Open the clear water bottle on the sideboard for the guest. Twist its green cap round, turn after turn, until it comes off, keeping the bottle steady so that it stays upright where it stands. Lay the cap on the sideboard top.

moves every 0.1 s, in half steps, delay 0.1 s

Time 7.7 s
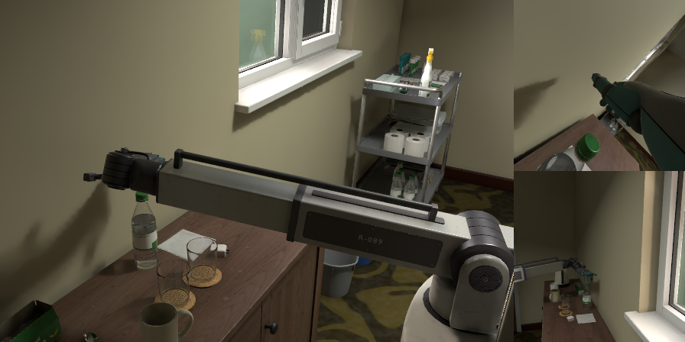C524 R431646550504588547506453588000t564596580i523589610m505593616r487587611l468577596e455617496

R500516507
R501534513
R501554516
R501564513
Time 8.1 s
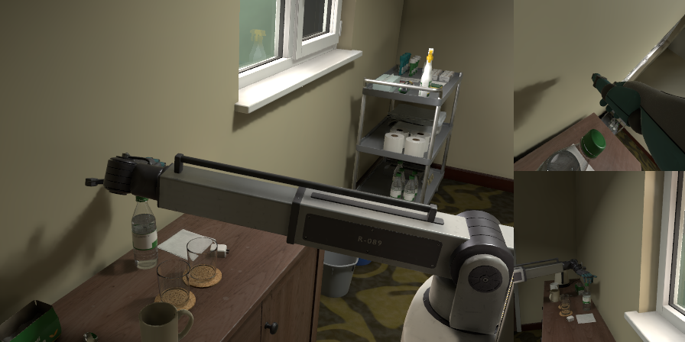C524 R431650552504588547506453588000t564596580i523589610m505593616r487587611l468577596e455620497

R500564507
R499554503
R499544503
R501534502
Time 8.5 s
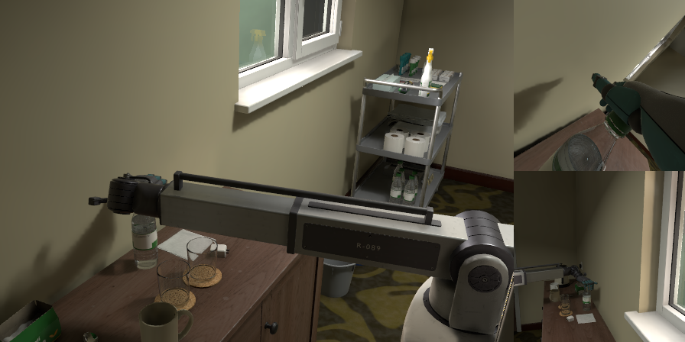C524 R431664553504588547506453588000t564596580i523589610m505593616r487587611l468577596e455633498

R501526502
R501520502
R500522504
R500526504
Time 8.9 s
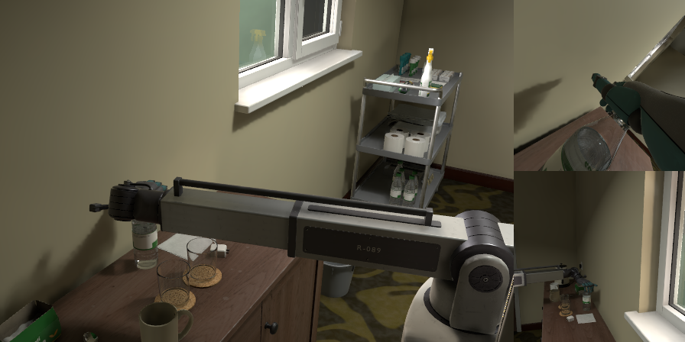C524 R431666553503588547506453588000t564596580i523589610m505593616r487587611l468577596e455635498

R500526504
hold
hold
R500528504
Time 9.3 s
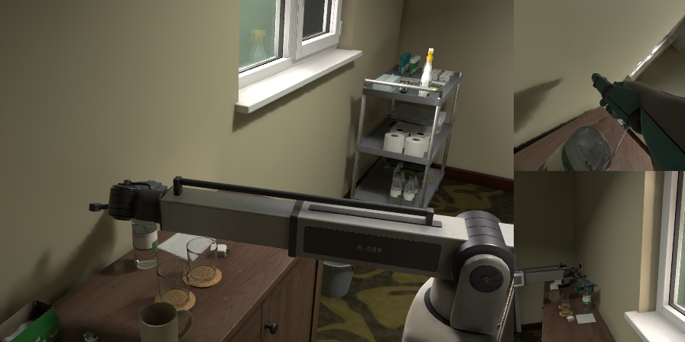C524 R431666553504589546506454589000t564596580i523589610m505593616r487587611l468577596e455635498

R500530504
R500532504
R499534506503494501500
R495536503503472501500
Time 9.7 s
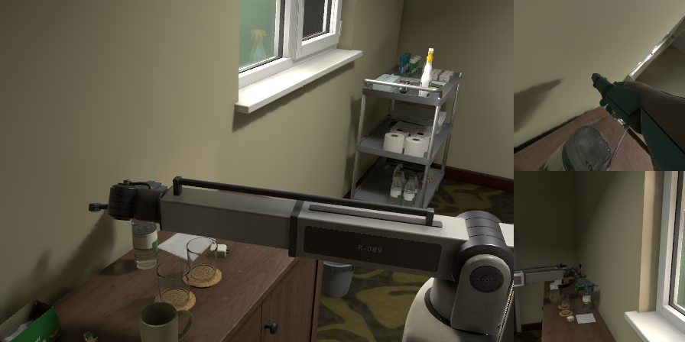C524 R431667553503589545506454589000t564596580i523589610m505593616r487587611l468577596e455635498

R490538504504448500500
R489536502504434500500
R488534500504430500500
R486534497504428502500
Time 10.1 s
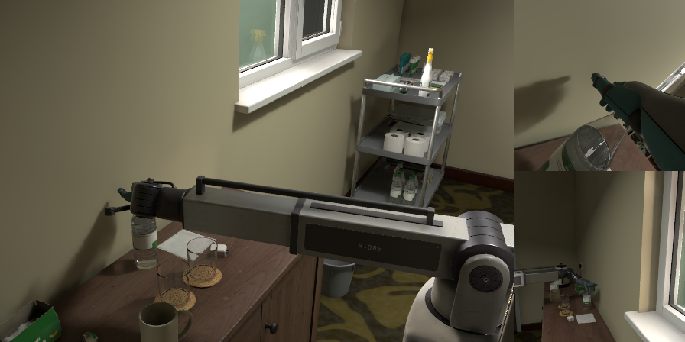C524 R428667552484589542468455584000t565595580i524589610m505593616r487587611l468577596e471634501

R486532497504424502500
R490530495504426502500
R491528494504432502500
R493518497505452504500
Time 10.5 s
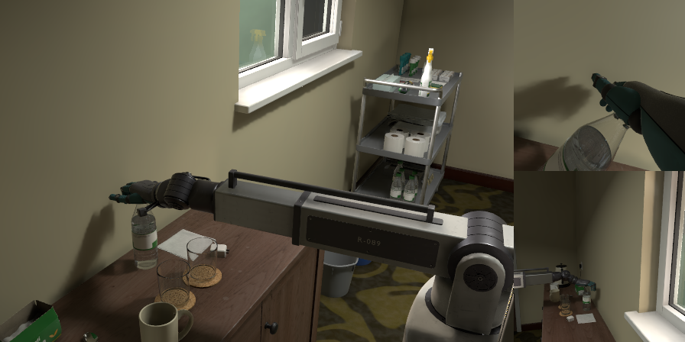C524 R426666549467590530434456561000t564596580i524589610m505593616r487587611l468577596e483634509

R497508502
R498494504503494505500
R499480503
R501454502503500501500
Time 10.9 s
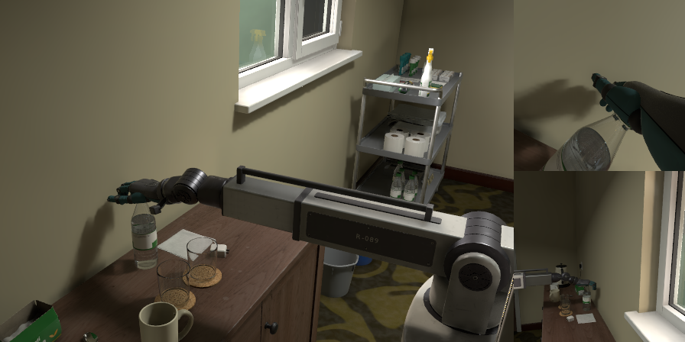C524 R425664549461589525427454550000t564596580i524589610m504593616r487587611l468577596e489633514

R503426501501500497500
R506422501494500490500
R509438499485500481500
R511454498484500475500
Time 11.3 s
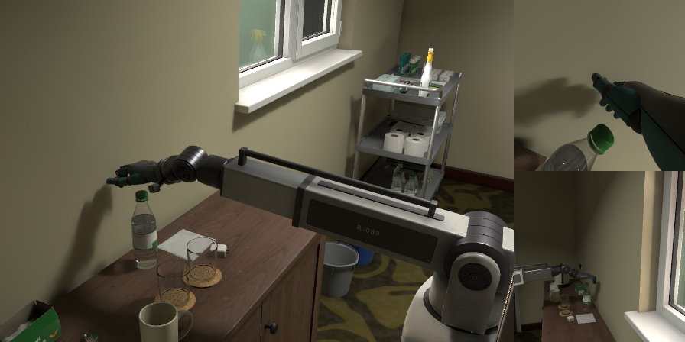C524 R426651548466591523424459551000t564596580i524589610m504593616r487587611l468577596e488621514

R511462495483500473500
R511468495483500473500
R512472497483500473500
R511476498482500476500
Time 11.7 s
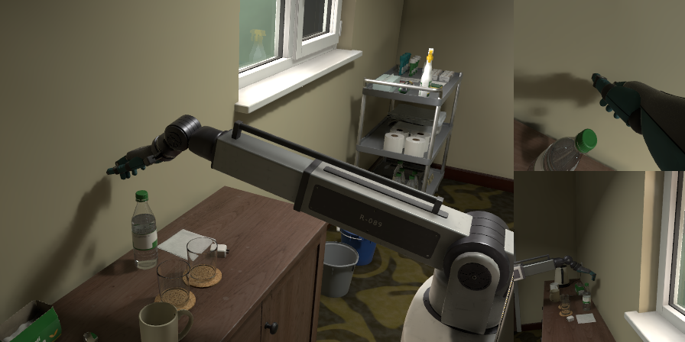C524 R429644547485598511419481555000t564596580i524589610m505593616r487587611l468577596e484606518

R509478499485500481500
R506484498490500485500
R504490500493500488500
R503494501496500493500
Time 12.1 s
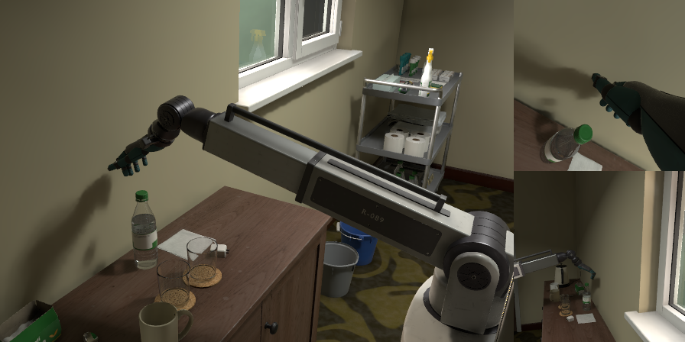C524 R431640545498600502417497556000t564596580i524589610m504593616r487587611l468577596e479597521

R501498502498500497500
R501500502
hold
hold
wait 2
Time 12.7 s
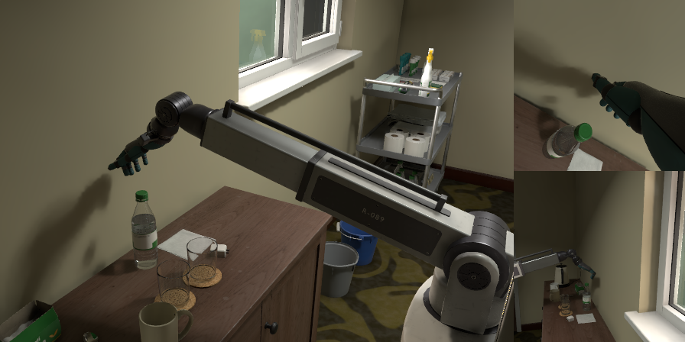C524 R431639545500600500417500556000t564596580i524589610m504593616r487587611l468577596e478595522

Rt509489506i500502504m500501501r500499500
Rt511462524i500508508m501504503r500490499l500494500
Rt494433539i500516507m501507505r501467493l503482498
Rt456414537i500509506m501506506r503453478l509466489
Rt445430520i500506502m501508504r504460473l512464479
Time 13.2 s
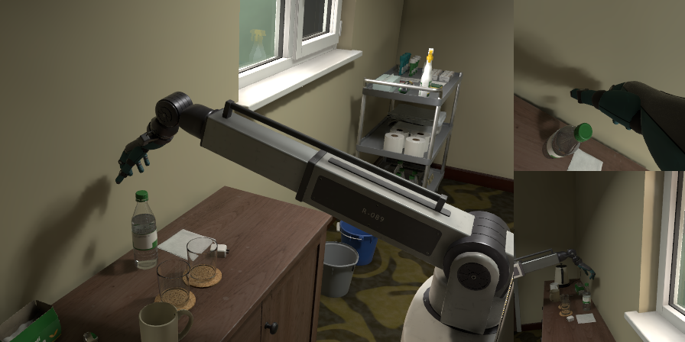C524 R431639545500600500417500556037t570548611i524601618m505598620r487565608l469565596e478595522

Rt458459504r503477476l515477481
Rt480481497r502491488l509491485
Rt491492497r501496493l503497493
R501500502500502500500t494498498i500498500m500497500l502498495
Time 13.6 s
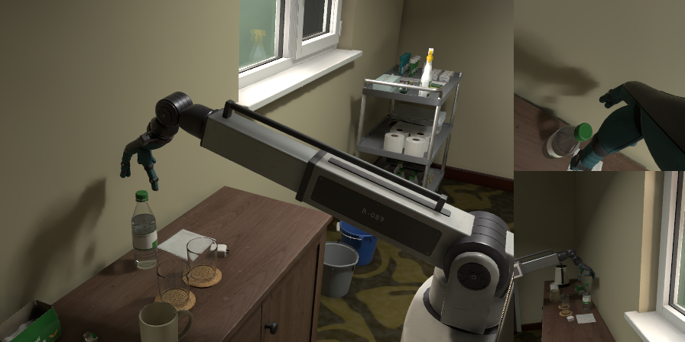C524 R431639545500600500417500556093t520493623i524604619m506605623r491533581l480534574e478595522

R499500503500512500500t496504499i500495502m500493500
R498500501500524500500t499508499i500492502m500490500
R500500500500528500500t500510500i500491502m500489500l501500500
R500500500500528500500t500511500i500492502m500489500
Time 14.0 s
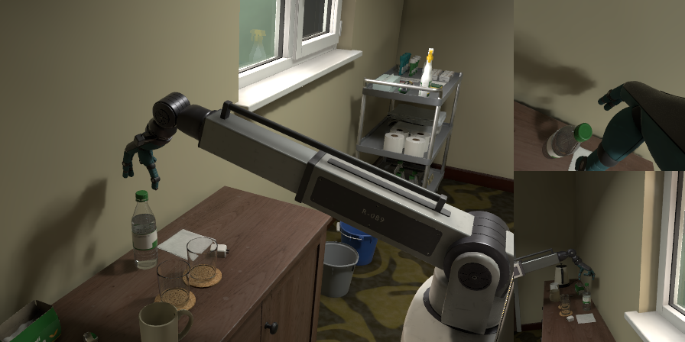C524 R431639545500600500426500567082t515498622i524596621m506595623r491532578l482532571e476595519

R499500503500530500500t500511500i500493501m500489500
R499500503500530500500t500510500i500492501m500489500
R501500502500528500500t500509500i500491501m500489500
R501500502502528499500t500507500i500490500m500489500
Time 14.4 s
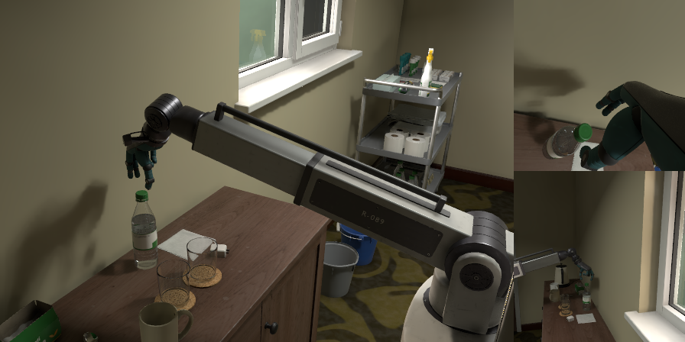C524 R432639545500600500442500581058t515511622i524586623m506581623r491532578l482532571e473595515

R499500503502528499500t500506500i500489500m500489500
R498500501500528500500t500505500i500489500m500489500
R500500500500528500500t500506500i500489500m500495500
R501500502500528500500t500507500i500490500m500495500
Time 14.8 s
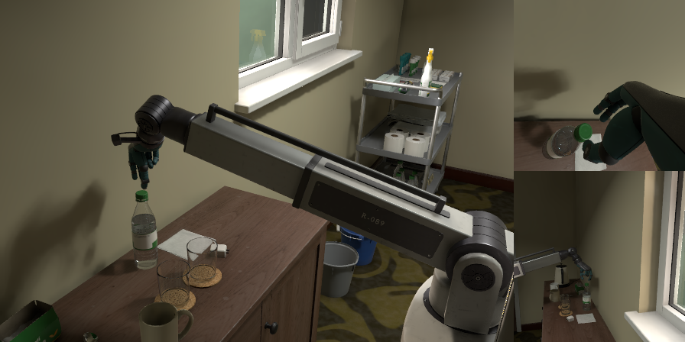C524 R431639545500600500460500592037t515518622i524572623m506569623r491532578l482532571e469595512

R499500503500530500500t500507500i500495500
R499502503500530500500t500508500i500497500
R499504503500528500500t500504500
R501504502499528498500t500505500
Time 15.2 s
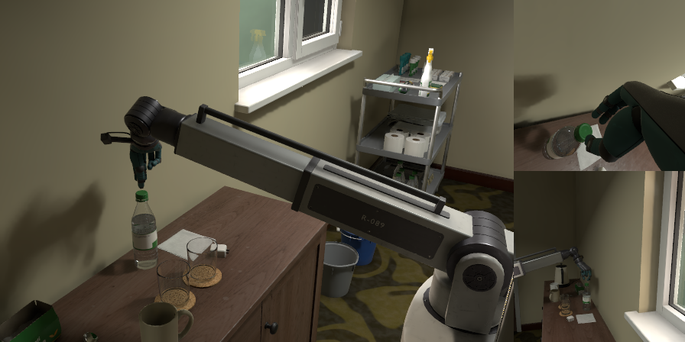C524 R431640545499600500480500598025t515526622i524566623m506566623r491532578l482532571e464595510

R500504500499528498500t500503499i500498500m500498500
R498504501500528500500t500508497i500495499m500495498r500499497l501500498
R499504503502528499500t500501500i500499500m501500500r500500499l501500500
R500506504500528500500i500501500m500502500
